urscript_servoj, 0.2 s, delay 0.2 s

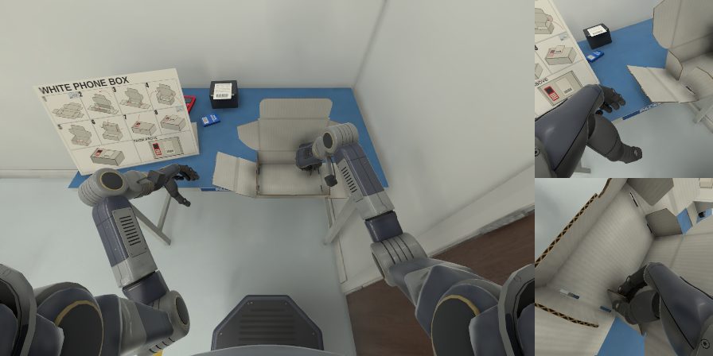R joints 21 36 -40 77 27 -78 -71, 578 -161 837, 36 -41 -84, 20 91 -36, 0, tips 21 39 124, 23 54 125, 7 47 121, -10 43 56, -22 41 51. L joints 15 11 13 104 35 -90 -15, 457 234 879, -2 -44 -90, -100 5 0, 78, tips 15 0 124, 21 -94 125, 4 -94 125, -13 -94 122, -27 -92 108. Torso joints 594. Base. Head 0 55. Camera 104 0 1445, 57 0 -82, 0 -100 0
servoj([0.3708, 0.6286, -0.7002, 1.3481, 0.4777, -1.3593, -1.2393]) # right
rq_move(255) # right
set_thumb([0.021, 0.039, 0.124]) # right
set_index([0.023, 0.054, 0.125]) # right
set_middle([0.007, 0.047, 0.121]) # right
set_ring([-0.010, 0.043, 0.056]) # right
set_little([-0.022, 0.041, 0.051]) # right
servoj([0.2663, 0.1861, 0.2213, 1.8162, 0.6167, -1.5672, -0.2543]) # left
rq_move(47) # left
set_thumb([0.015, 0.000, 0.124]) # left
set_index([0.021, -0.094, 0.125]) # left
set_middle([0.004, -0.094, 0.125]) # left
set_ring([-0.013, -0.094, 0.122]) # left
set_little([-0.027, -0.092, 0.108]) # left
set_torso([0.594])
set_base([0.000, 0.000, 0.0000])
set_head([-0.0006, 0.9595])

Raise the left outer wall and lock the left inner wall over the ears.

servoj([0.2554, 0.8198, -0.6545, 1.0493, 0.6284, -1.5209, -1.2374]) # right
set_thumb([0.017, 0.075, 0.104]) # right
set_index([0.019, 0.033, 0.114]) # right
set_middle([0.005, 0.041, 0.119]) # right
set_little([-0.021, 0.041, 0.051]) # right
servoj([0.2657, 0.1900, 0.2204, 1.8122, 0.6149, -1.5676, -0.2530]) # left
rq_move(46) # left
set_ring([-0.013, -0.095, 0.122]) # left
set_little([-0.028, -0.095, 0.107]) # left
set_base([0.000, 0.000, 0.0001])
